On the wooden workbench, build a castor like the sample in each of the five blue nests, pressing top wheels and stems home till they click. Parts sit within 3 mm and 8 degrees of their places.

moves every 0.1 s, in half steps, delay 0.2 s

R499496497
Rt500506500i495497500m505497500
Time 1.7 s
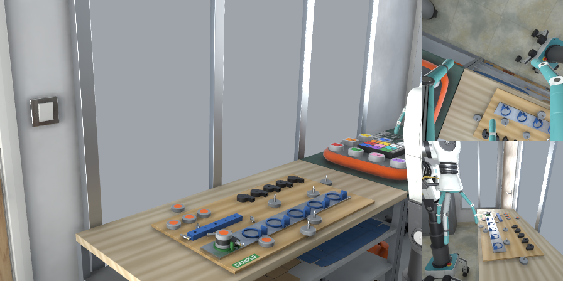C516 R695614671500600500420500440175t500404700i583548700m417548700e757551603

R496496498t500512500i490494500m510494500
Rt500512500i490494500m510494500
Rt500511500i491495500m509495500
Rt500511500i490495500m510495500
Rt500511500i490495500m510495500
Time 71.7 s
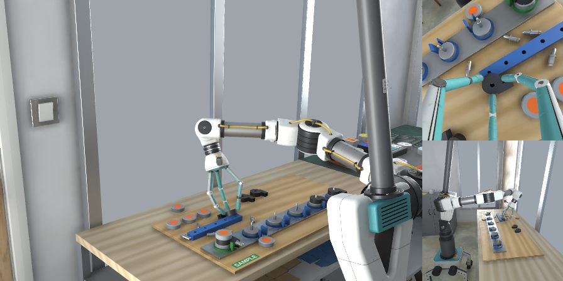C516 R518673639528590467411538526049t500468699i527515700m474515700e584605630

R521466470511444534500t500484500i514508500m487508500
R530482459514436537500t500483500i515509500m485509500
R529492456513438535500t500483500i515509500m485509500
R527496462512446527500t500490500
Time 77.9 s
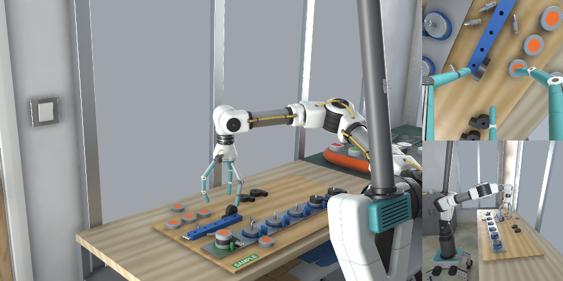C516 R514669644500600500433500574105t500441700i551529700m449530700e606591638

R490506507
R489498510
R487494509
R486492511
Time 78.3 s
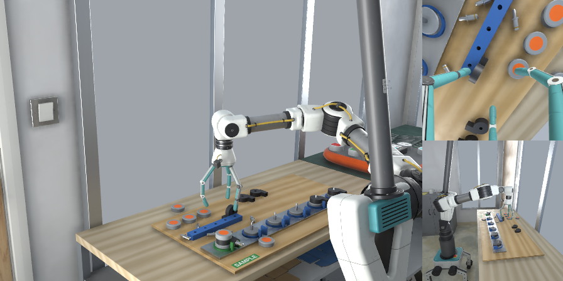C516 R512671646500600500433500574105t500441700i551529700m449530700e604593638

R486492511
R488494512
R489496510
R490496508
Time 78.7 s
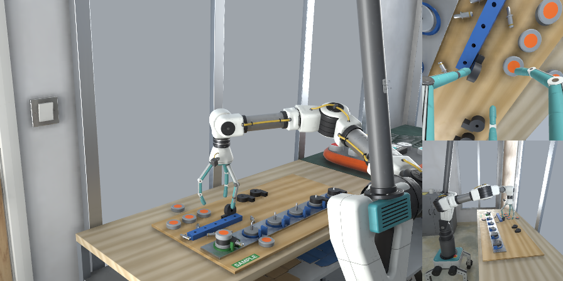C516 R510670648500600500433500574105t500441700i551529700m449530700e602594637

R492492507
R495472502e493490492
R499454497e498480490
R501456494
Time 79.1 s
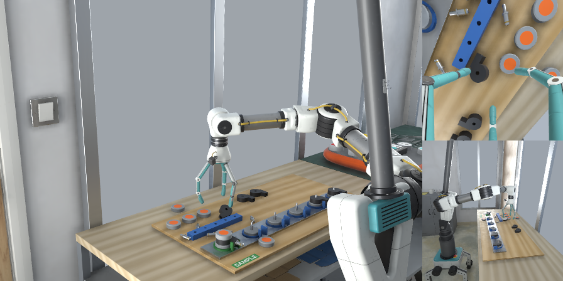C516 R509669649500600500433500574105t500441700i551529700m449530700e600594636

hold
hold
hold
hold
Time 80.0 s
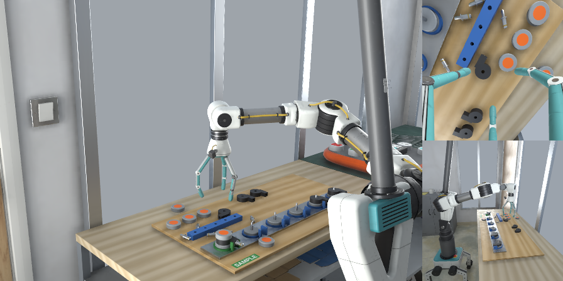C516 R509664649500600500433500574105t500441700i551529700m449530700e600591635

R519508478493460497500t500512500i490494500m510494500
R523520475495462496500t500512500i490494500m510494500
R523530475495470496500t500512500i490494500m510494500
R516524481496480498500t500511500i489494500m511494500
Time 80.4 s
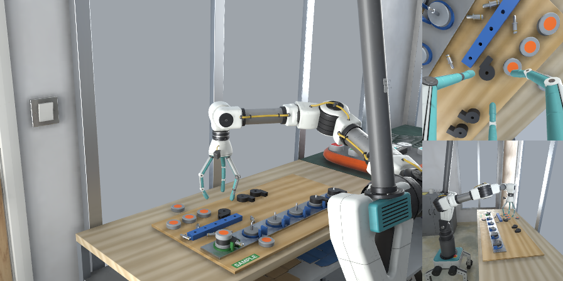C516 R511665646502600497420503559080t500454700i540523700m459524700e602593637

R508514488t500503499i496498499m504497499e503506503
Rt500508499i490494498m510494498
Rt500501500i499500500m501499500
Rt500505499i494497499m506497499
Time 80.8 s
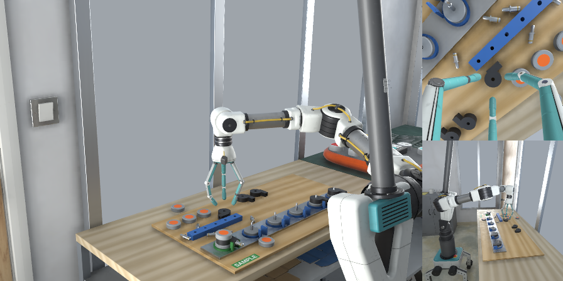C516 R514669644503600496413505550055t500466699i529517699m470517699e604594638

Rt500498501i502501501m498501501
R499506497500498500500t500497501i503502501m497502501
R500522496502492501500t500496501
R500536496503488499500
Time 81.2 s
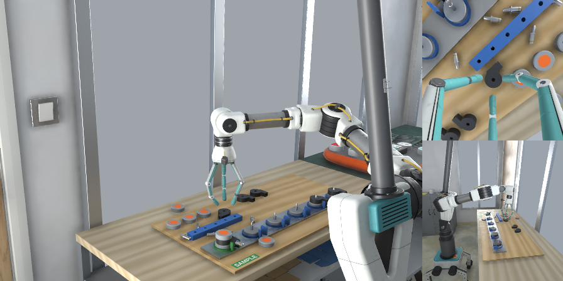C516 R514670644503600495413505549053t500467700i528517700m471517700e604594638

R499544497
R499540497500494500500t500505500i495497500m505497500
R499532497
R499520497t500505500m505497500
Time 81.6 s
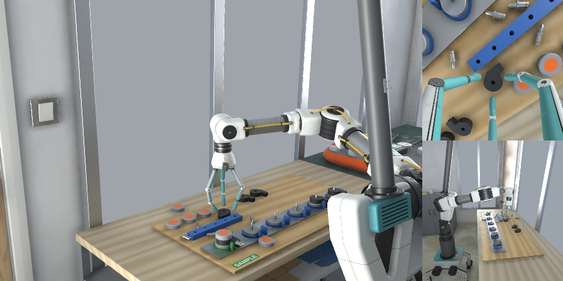C516 R514676643504600496411505545055t500466700i529517700m471517700e603597639

Rt500505500i495497500m505497500
R500502496t500505500i495497500m505497500
Rt500505500i495497500m505497500
Rt500503499i497498498m504498498
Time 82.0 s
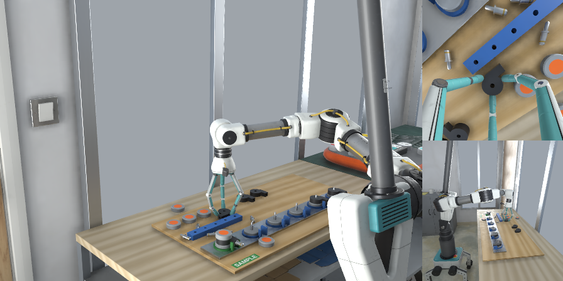C516 R514679643503600496410505544040t500473700i523513700m477513700e603599639

Rt500507498i491494497m510494497
Rt500512496i485491494m516491494
Rt500513497i483490495m517490495
Rt500512497m516490495
Ri484490495
R499492497
R499466497
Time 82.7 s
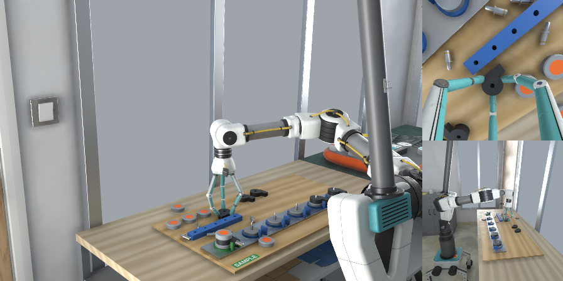C516 R514679643503600496410505544037t500475699i521513699m479513699e603599639

R502438496500496500500e500472491
R513414491502484501500
R531408481502466501500
R550430473502444501500
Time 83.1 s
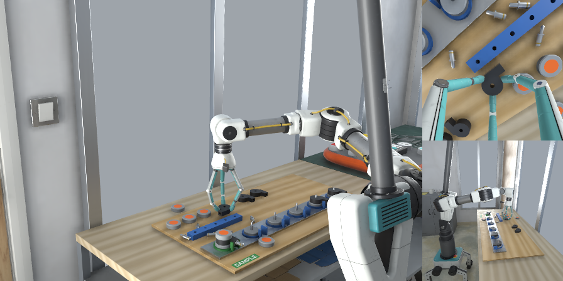C516 R514671643503600496409505542037t500475699i521513699m479513699e604595638

R566460467502426501500
R575486462500416500500e570502521
R578494461500412500500e574506521
R577496458500412500500e569510519
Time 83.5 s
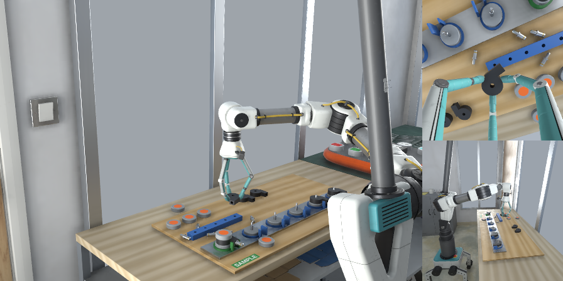C516 R526663638503600499400503498037t500475699i521513699m479513699e614592641

R575496458500412500500e568510516
R575498458501412498500
R577498458501410498500
R577498458501410498500
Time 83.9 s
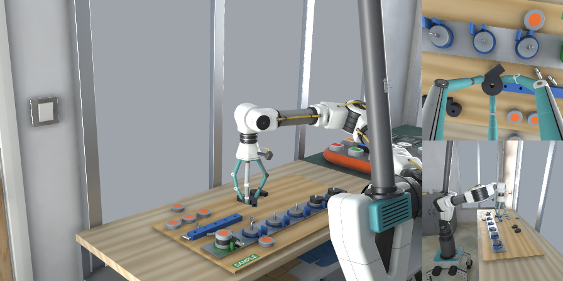C516 R537663632503600501411503454037t500475699i521513699m479513699e626593644

R576500460499414497500
R573508461499428497500e563518507
R564516466499446497500e553518505
R542514476501468498500e537508502
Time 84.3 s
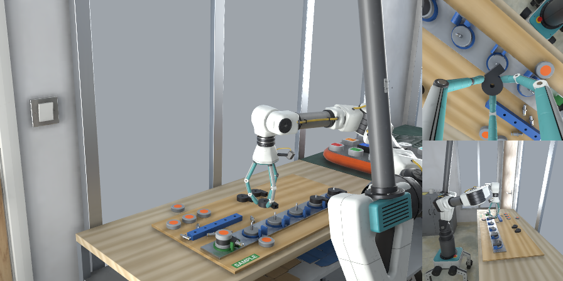C516 R550663626503600503444504417037t500475699i521513699m479513699e637596645

R520508485e519508502
Ri485490495m515489495
hold
hold
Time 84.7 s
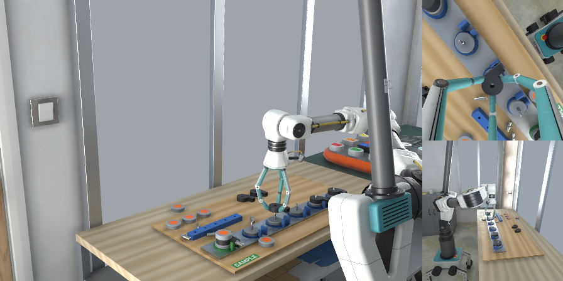C516 R556665623503600504457504410037t500475699i521513699m478512699e642597646

hold
R499510497499500497500
R499522497
R499534497
R499534497
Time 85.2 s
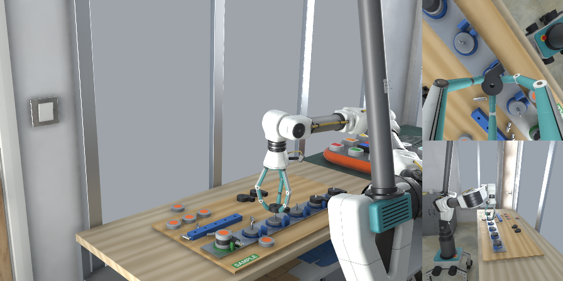C516 R556666623503600503456504410037t500475699i521513699m478512699e641598646

R500530496
R499522497
R499514497
hold
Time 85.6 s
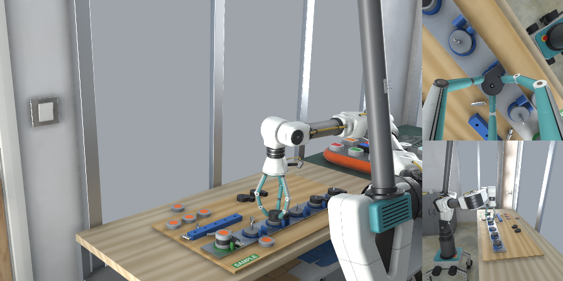C516 R556672623504600503457504410037t500475699i521513699m478512699e641601647

hold
hold
R501496498t500509498i489492497m511492497
Rt500503499i496497499m504497499
Rt500499500i501500500m499500500
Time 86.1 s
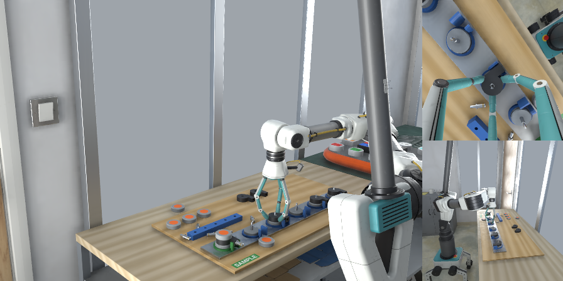C516 R556674623504600503456504410039t500474699i522513699m478513700e641601647

R499496497t500499500i501501500m499501500
R499494497t500498500i502501500m499501500
R499488497t500498500i502501500m498501500
R500460500t500494500i505502500m495503500
R498436510t500494500i506503500m494504500e508472493
R492440549t500495500e513480495
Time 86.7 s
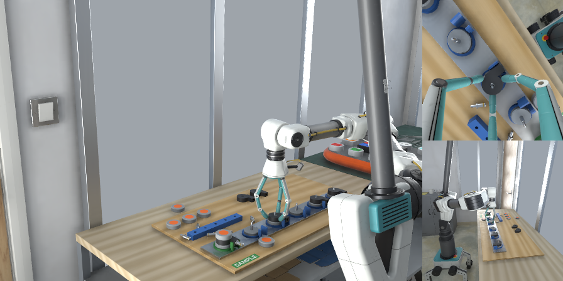C516 R556670623504600503456504410049t500469699i526516699m473515700e641600647

R486462591499502502500i503501500e512498499
R484486625497504501500e509516504
R482496637499506502500e502520505
R482496637499506502500e493520506
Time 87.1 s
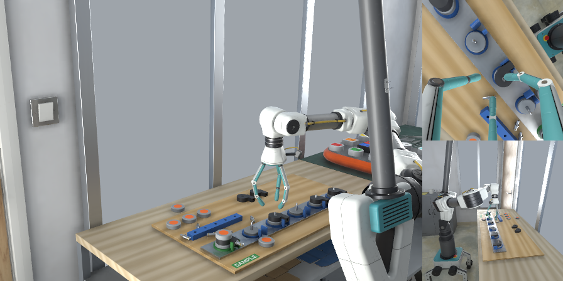C516 R553664639503600501455503411056t500465699i530517699m470518700e642598646

R483498636501504503500e487518505
R482498637499504502500e476518504
R482498637501504503500e465516504
R481500635501504503500e454516503
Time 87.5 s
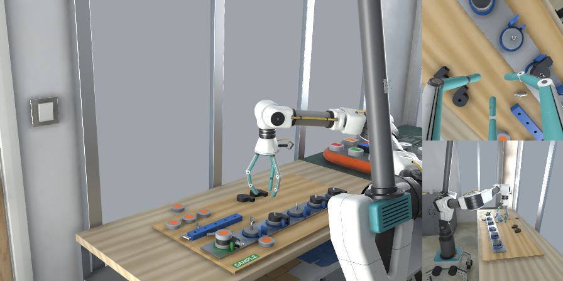C516 R551664660502600500453501412056t500465699i530517699m470518700e640601647

R482506633501504503500e446516502
R483520618501504503500e445518501
R487530595
R493528558
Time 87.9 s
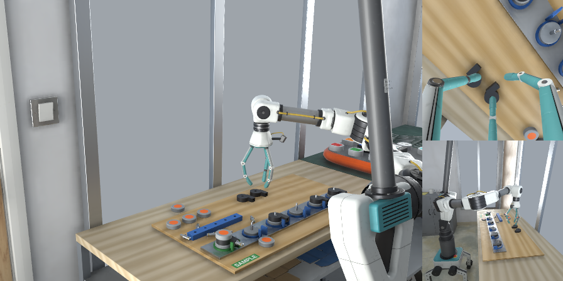C516 R548665683501600499451499413056t500465699i530517699m470518700e631603647

R496514527
hold
hold
hold
